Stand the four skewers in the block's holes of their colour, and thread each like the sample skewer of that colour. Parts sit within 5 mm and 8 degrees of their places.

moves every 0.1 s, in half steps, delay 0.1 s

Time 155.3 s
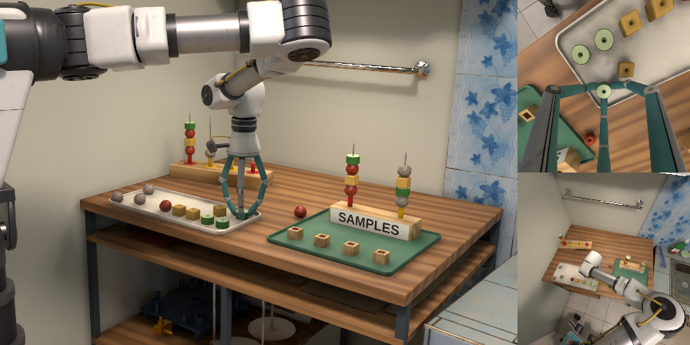C515 R491620607500600500508500600026t500481699i517510699m484510699e515508526

R498494499
R497478503
R494456508
R490426530
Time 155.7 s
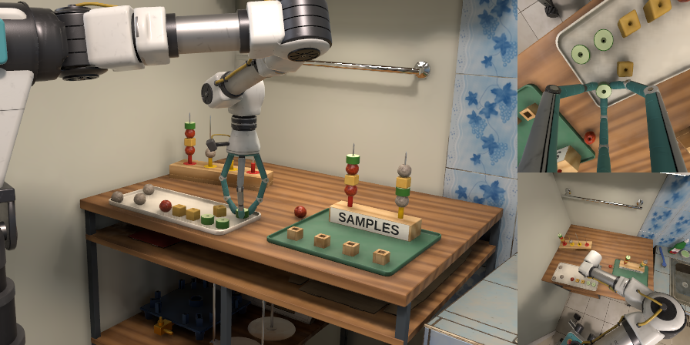C515 R491618608500600500508500600025t500481699i517510699m484509699e515507526

R483404551500496500500e498504525
R475398574500490500500e495510552
R470402587500484500500e492514570
R470410598500478500500e486516590
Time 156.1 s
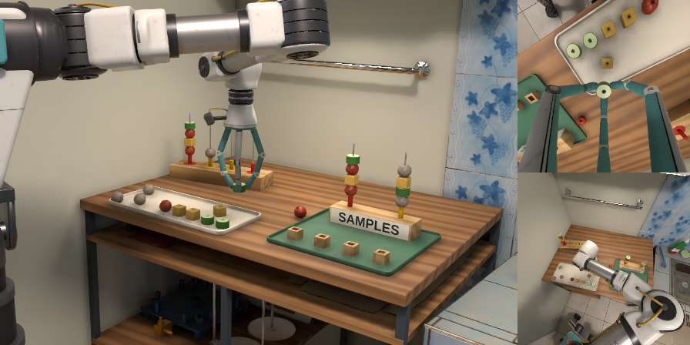C515 R488603617500600500505500600025t500481699i517510699m484509699e514507529

R468416604498474499500
R466422607500470500500
R463428608500468500500
R463432610501466498500
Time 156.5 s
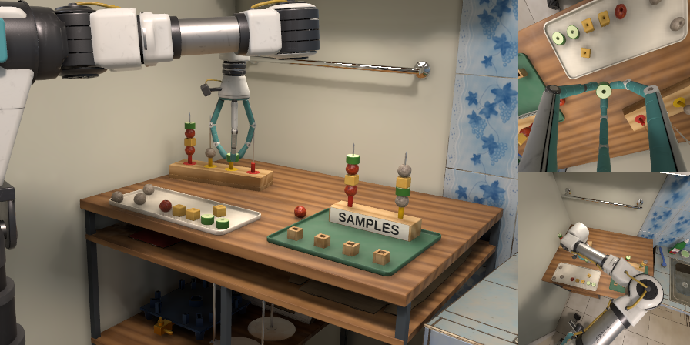C515 R482588637499600500487500599025t500481699i517510699m484509699e511510549

R464436613501466498500
R462440616501466498500
R464446617500466500500
R462450616503466499500
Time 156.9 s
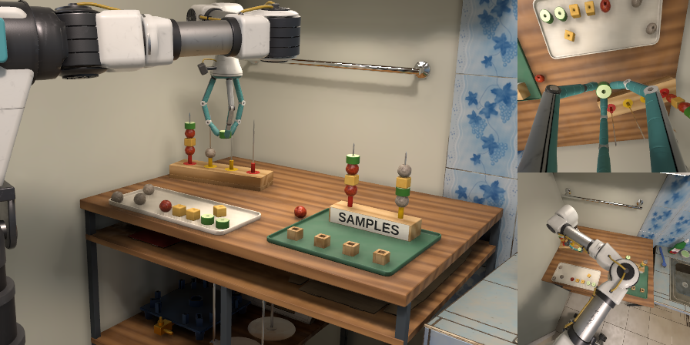C515 R477578658500600499467501594025t500481699i517510699m484509699e502513569

R461454618503468499500
R461458620503470499500
R462466623501472498500
R461474618501476498500e365504615
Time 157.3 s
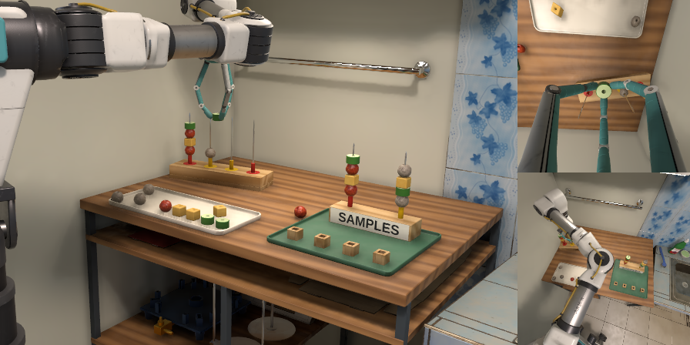C515 R471572677499600500452500588025t500481699i517510699m484509699e491515584

R465482611501482498500m512491496e354488606
R474488582503488497500e375484580
R483490556
R492494525
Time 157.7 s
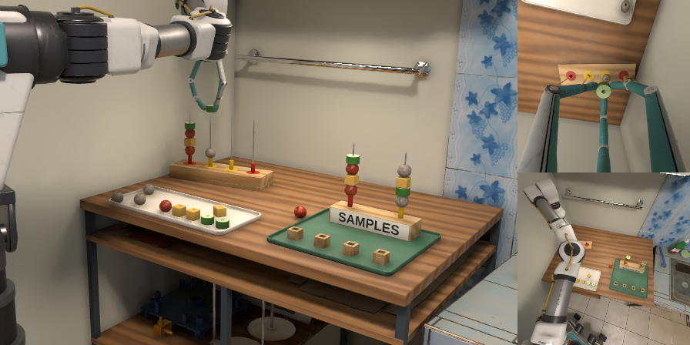C515 R465569696499600499442500582025t500481699i517510699m484509699e465514604

R499500508
hold
hold
hold
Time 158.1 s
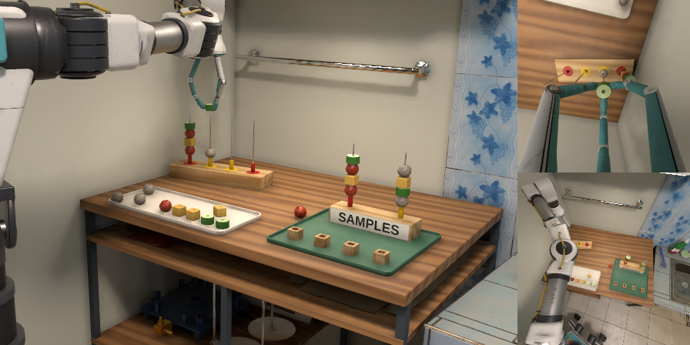C515 R465570698500600500442500582025t500481699i517510699m484509699e461514606

hold
hold
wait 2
R498502490
R498508490
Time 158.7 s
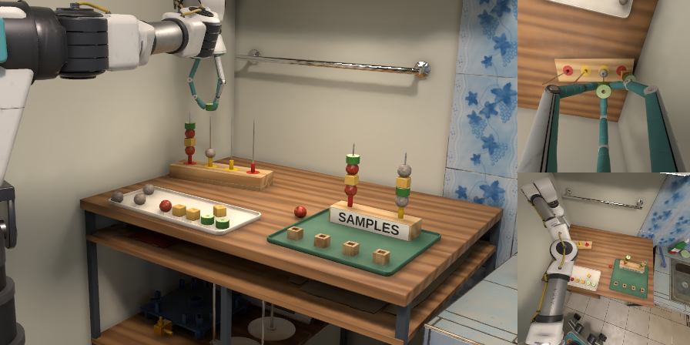C515 R465570698500600500442500582025t500481699i517510699m484509699e462514606

R498516490
R499520493
R499524493
R498532495
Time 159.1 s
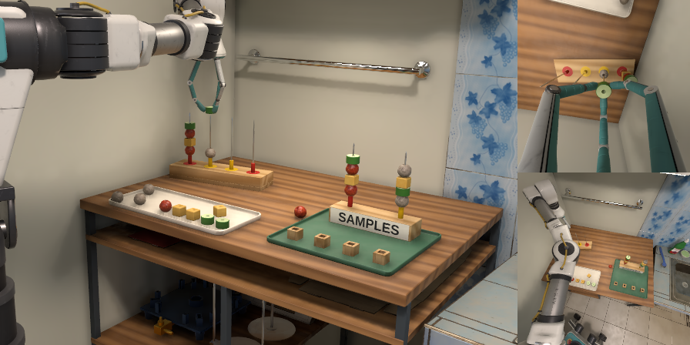C515 R465573698500600500442500582025t500481699i517510699m484509699e463516605

R498552495
R498578495
R499594493
R499598493
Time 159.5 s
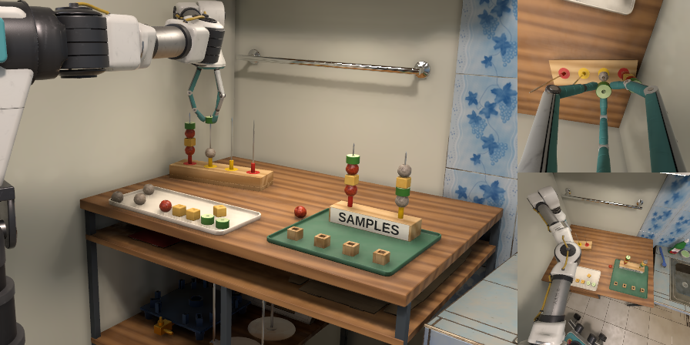C515 R465583698500600500442500582025t500481699i517510699m484509699e465520604

R500580494
R500556494t500507498i491494497m510494497
R498528495t500502499i497498499m503498499
Rt500499500i501500500m499500500
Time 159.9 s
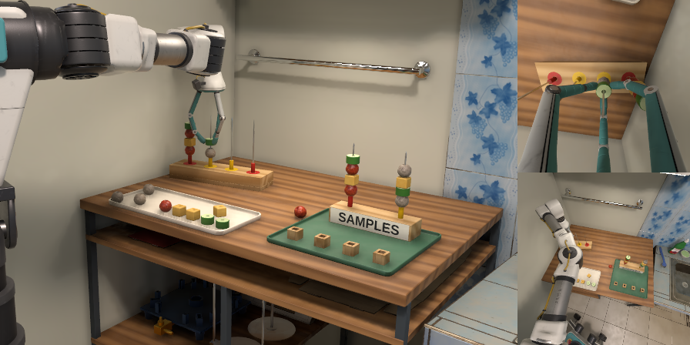C515 R465596698500600500442500582026t500481699i517510699m484509699e465524604

Rt500499500i501501500m499501500
R499496493t500498500i501501500m498501500
Rt500498500i502501500m498501500
Rt500495500i504502500m495503500
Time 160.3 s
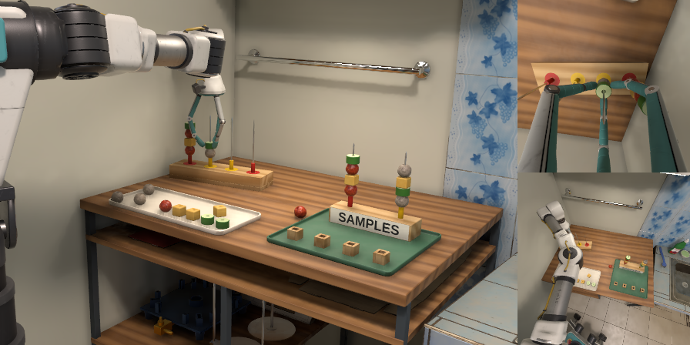C515 R465598698500600500442500582030t500478699i519511699m482510699e465525604

Rm495503500
hold
Rt500498501i501501500
hold
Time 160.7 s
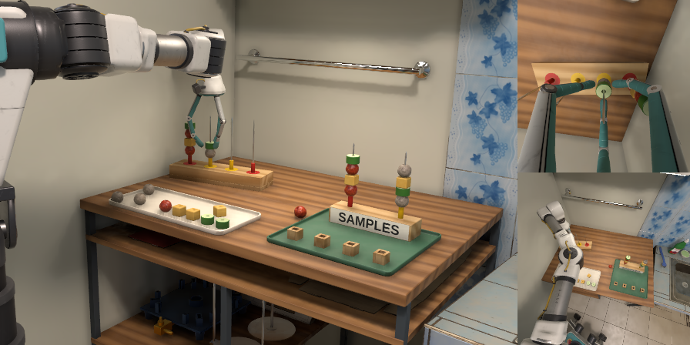C515 R465598698500600500442500582042t500472700i523514699m476513699e465525604

hold
Ri501500500
hold
R499496491
hold
R499496491
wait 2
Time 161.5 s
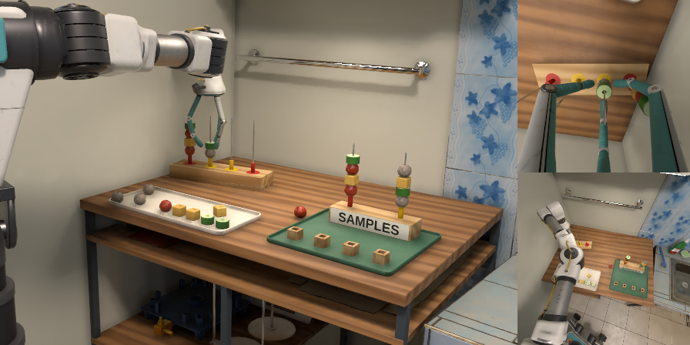C515 R465598697500600500442500582042t500472700i524514699m476513699e466525603

R498474495
R498448495
R498412495e484470513
R499390493t500501500e481462514
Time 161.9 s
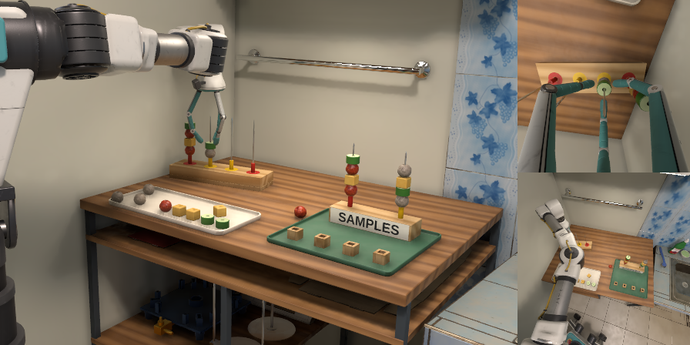C515 R465591697500600500442500582042t500472700i524514699m476513699e466522603

R502392490i499500500m501500500e485462511
R508412482e496472505
R520442456e539484479
R534468430500502500500
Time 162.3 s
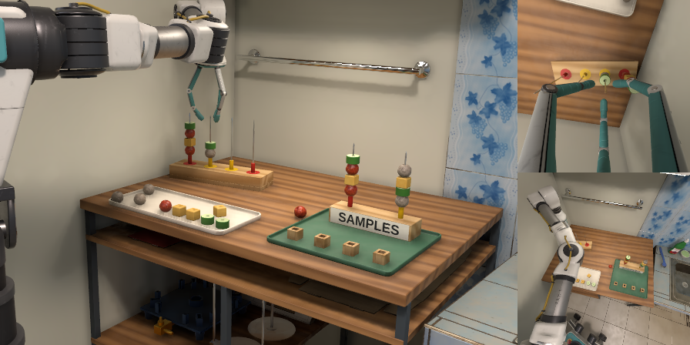C515 R466575695500600500442500582040t500473700i523514699m477513699e469517602

R545492397500506500500
R545508378499512502500
R538520368499520502500
R530528365499526502500
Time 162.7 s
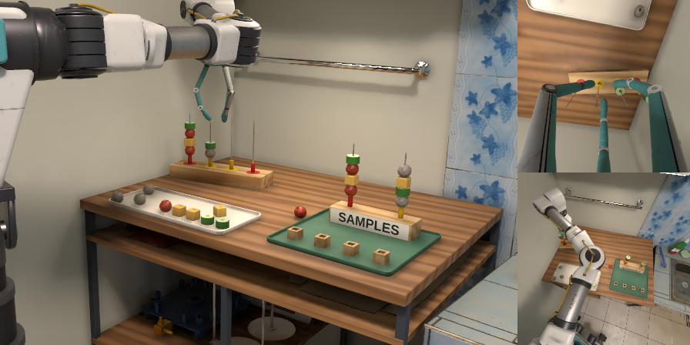C515 R474576677501600501447500585040t500473700i523514699m477513699e490516585

R521534366499532502500
R517540366497536503500
R510546368497540503500e562476394
R507550369497542501500e553478394
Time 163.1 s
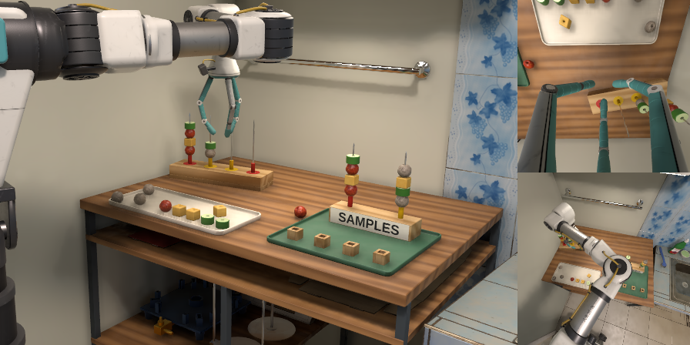C515 R477583654501600501466500594040t500473700i523514699m477513699e504511565

R502554371499540502500e544478399
R501556373499540502500e536478402
R498560376499538502500e530478408
R496566379499534502500e525484415
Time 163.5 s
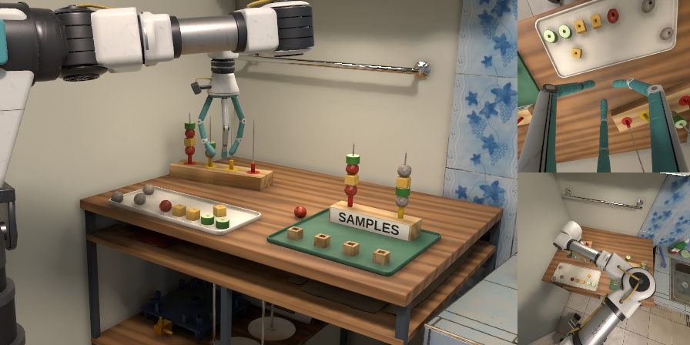C515 R477593633501600501489499599040t500473700i523514699m477513699e511507547

R498570386499528502500
R499568398499522502500
R501556420
R501538446
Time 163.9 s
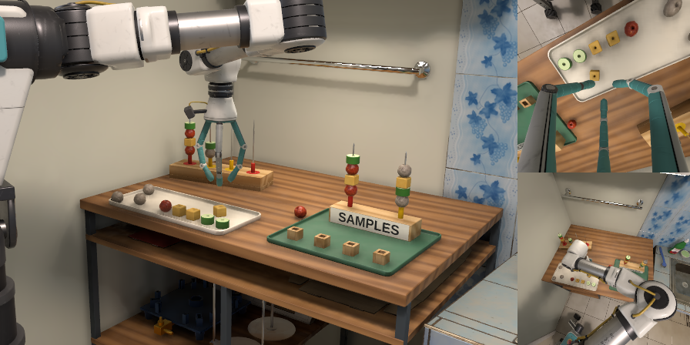C515 R477605615500600501504499600040t500473700i523514699m477513699e514504534

R501520472
R501508487
hold
hold
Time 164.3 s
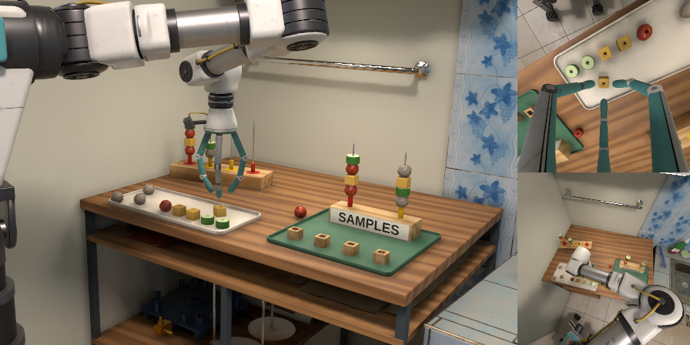C515 R477608611500600500504500600040t500473700i523514699m477513699e514504532

R499498497
hold
R499498497
hold
hold
hold
hold
R497498501
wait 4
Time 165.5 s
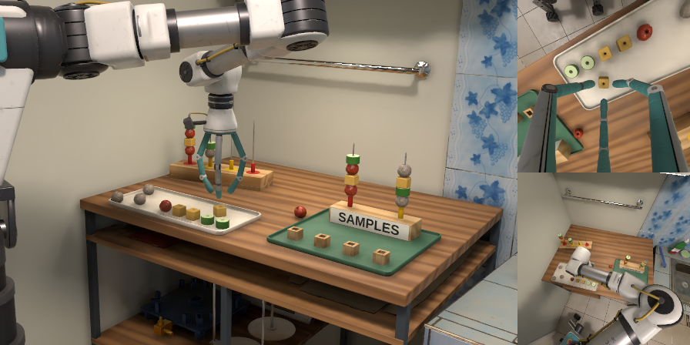C515 R477608612500600500504500600040t500473700i523514699m477513699e514504532

R499514497500502500500
R499530497
R501546498e498512521
R500552500e497514523
R501546498
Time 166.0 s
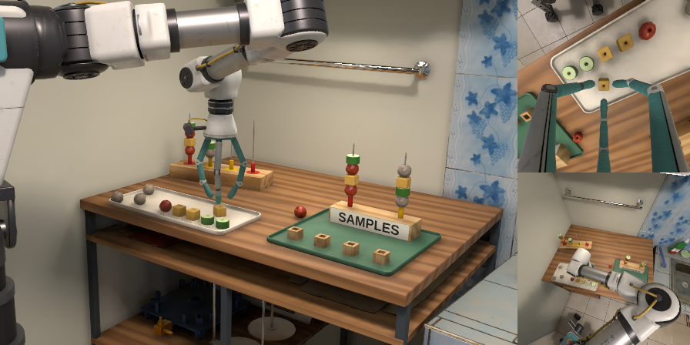C515 R477614612500600500505500600040t500473700i523514699m477513699e514505535

R499538497
R497522497
hold
hold
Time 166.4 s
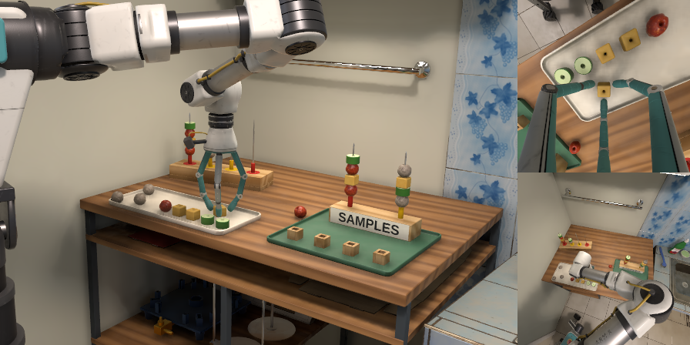C515 R477620611500600500505500600040t500473700i523514699m477513699e513505537

Rt500503500i498499500m502498500
Rt500506500i494496500m507496500
Ri492495500m504497500
Rt500505500i497498500m504498500
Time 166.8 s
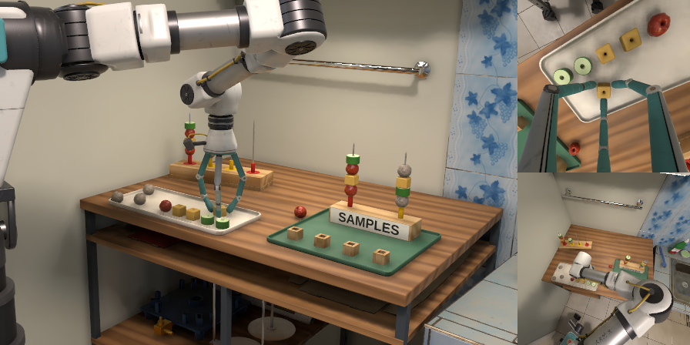C515 R477620611500600500505500600029t500478700i518511699m482510699e513505537

Rt500502500
Rt500506498i496497498m506497498
Rt500509497i489492496m511494496
Rt500511496i486491495m513492495
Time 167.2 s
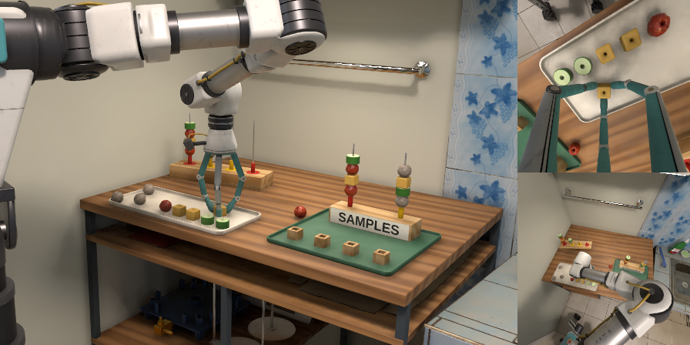C515 R477620611500600500505500600026t500481699i518511699m485509699e513505537

Rt500506498i490493497m507495498
hold
Rm507496498
Ri492493497m507497498
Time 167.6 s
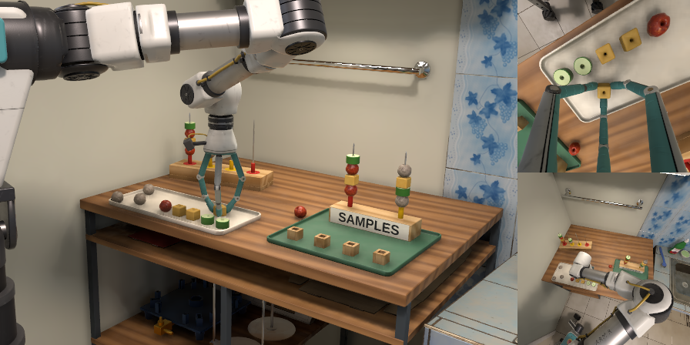C515 R477620611500600500505500600025t500481699i517510699m485508699e513505537

hold
hold
R498474504
R497450512
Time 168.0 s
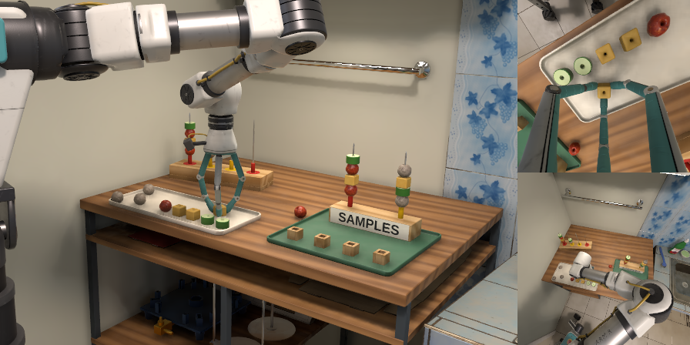C515 R477620611500600500505500600025t500481699i517510699m485509699e513505537

R494418534500498500500e500506504
R489402556500494500500
R486396581500488500500
R485400593500482500500
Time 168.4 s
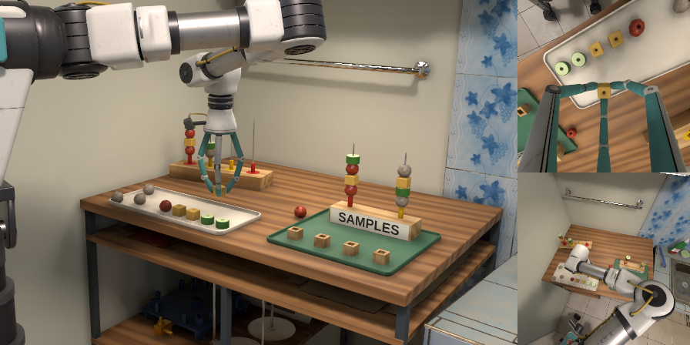C515 R476605620500600501502499600025t500481699i517510699m485509699e513506539

R481408603498474499500
R480414611500470500500
R478422614500466500500e464526602
R479426617500466500500e456528605
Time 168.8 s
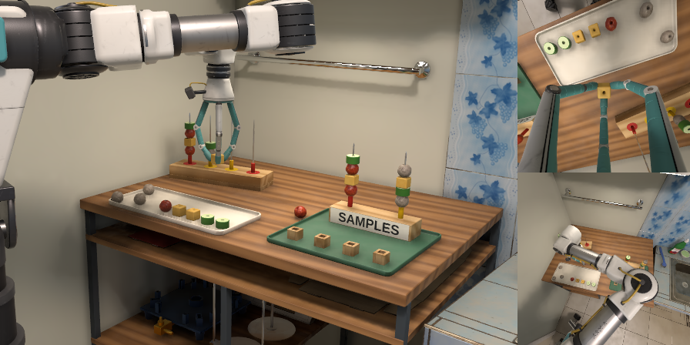C515 R474591636500600500488500599025t500481699i517510699m485509699e510508549

R480432620501464498500e449534611
R480436622501464498500i490493496m508497497
R478440625503464499500t500508498i489492496m509496497
R480444626501466498500t500507499i490493497m508497498
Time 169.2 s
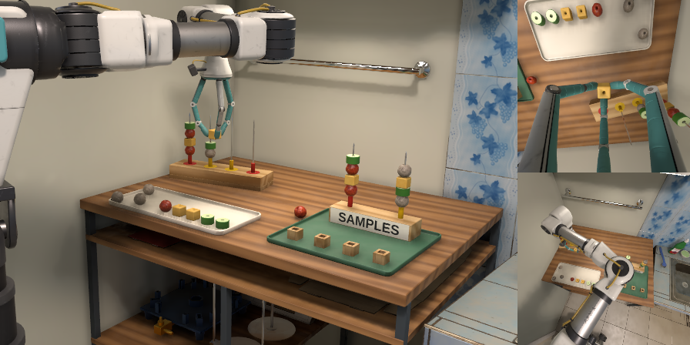C515 R471580658499600500467500594025t500481699i517510699m486509698e502513568

R479450628501466498500t500508498i489492496m509496497
R479456628503470499500t500509497i487491495m510495496
R479464623503474499500m511494496
R480472615503480497500
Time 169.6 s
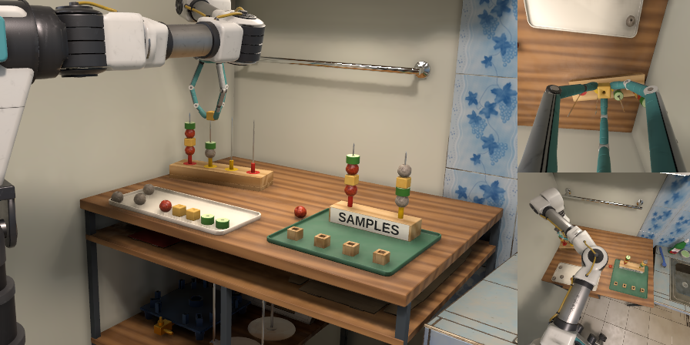C515 R468572681499600499449500586024t500481699i517510699m486509698e487515588

R484480591502486496500m510495497
R489488563
R496492531
R500494511503500497500
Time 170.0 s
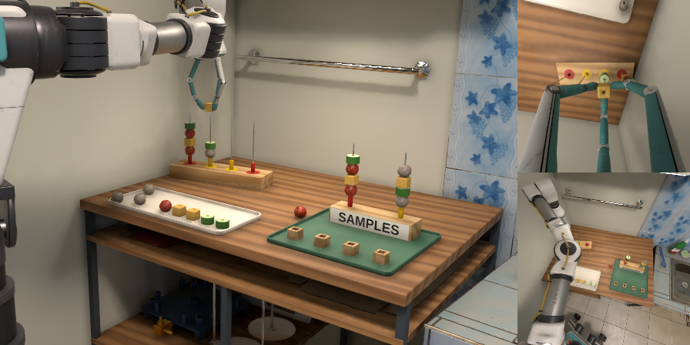C515 R465569697499600499442501582024t500481699i517510699m486509698e462514606

R500496500t500505499i491493497m506497499
hold
R500498496503500499500i490493496m506497498
hold
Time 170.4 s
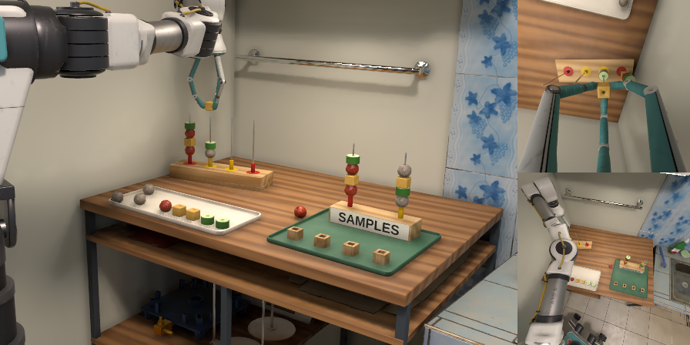C515 R465569698500600500442500582025t500480699i517510699m486509699e461514606

hold
hold
hold
R499502493500502500500
R499508493500504500500
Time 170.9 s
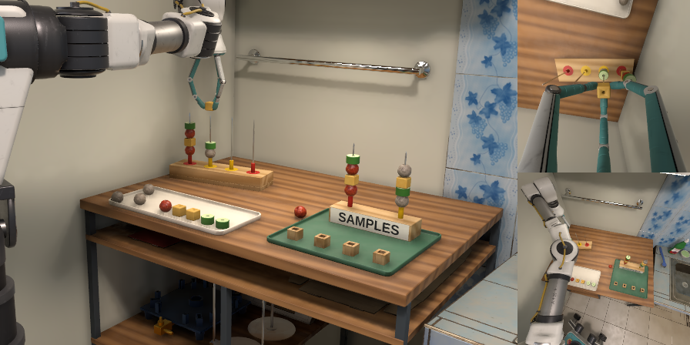C515 R465569698500600500442500582025t500480699i517510699m485509699e462514606

R499514493
R499518493
R499520493
R499526493
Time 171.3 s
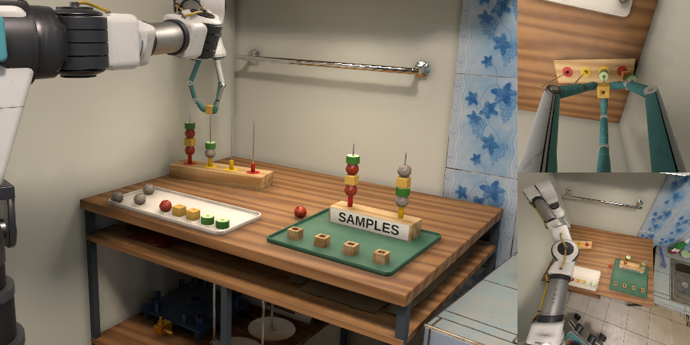C515 R465573698500600500444500583025t500480699i517510699m485509699e463515605

R499542493
R499562493
R498576495
R498582495
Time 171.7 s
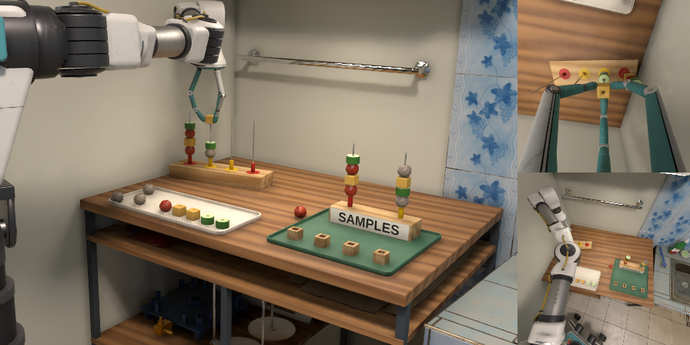C515 R465581698500600500444500583025t500480699i517510699m485509699e464518605

R498568495
R499548493t500505499i493494498m504498499
R500522494t500502499i498498499m501499499
Rt500499500i501500500m499500500
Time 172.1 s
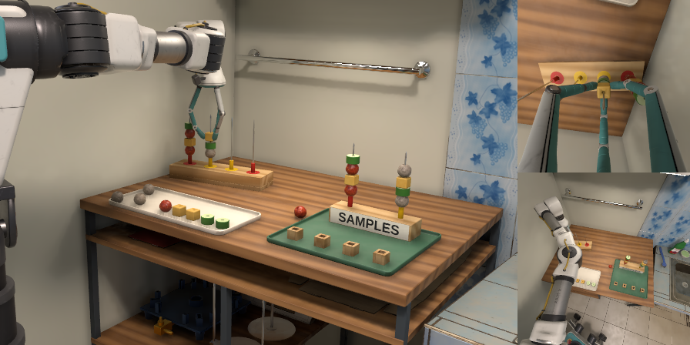C515 R465592698500600500444500583025t500480699i517510699m485509699e465522604

Rt500499500i501501500m499501500
Rt500498500i501501500m498501500
Rt500498500i502501500m498502500
Rt500495500i504502500m494504500
Ri504502500m494503500
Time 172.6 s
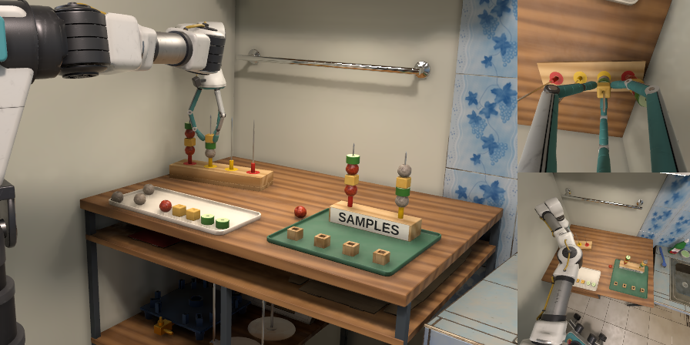C515 R466593698500600500444500583030t500478699i519511699m483510699e465523604

Rt500497500
hold
Rt500499500
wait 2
Rm499501500
hold
R497496492
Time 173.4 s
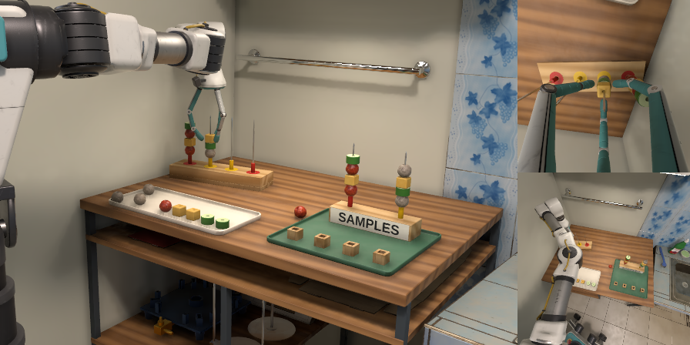C515 R466593698500600500444500583041t500473699i523513699m477514699e465523604

R498496490
hold
hold
hold
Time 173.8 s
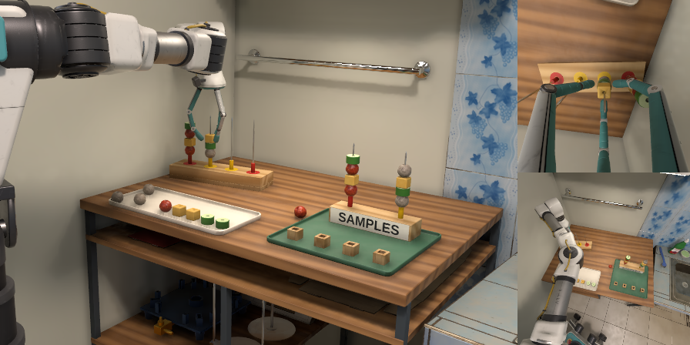C515 R465593697500600500444500583042t500473699i523513699m476514699e466523603

R498476495
R498450495
R498416495
R497398492
